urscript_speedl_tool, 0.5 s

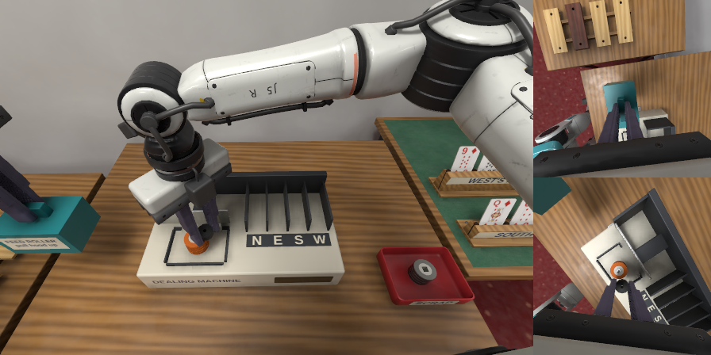R -113 386 228, 0 100 -1, 66 0 75, 27. L -365 302 217, 0 100 0, -2 0 100, 13. Base. Head -11 47. Camera 528, 0 73 68, 100 0 0

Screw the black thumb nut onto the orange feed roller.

speedl(in_tool([0.046, -0.021, 0.009, -0.01, 0.00, -0.53]), a=5) # right
rq_move(221) # right
speedl(in_tool([0.000, 0.000, 0.000, 0.00, 0.00, 0.00]), a=5) # left
rq_move(255) # left
set_base([0.000, 0.000, 0.000])
set_head([0.00, 0.00])
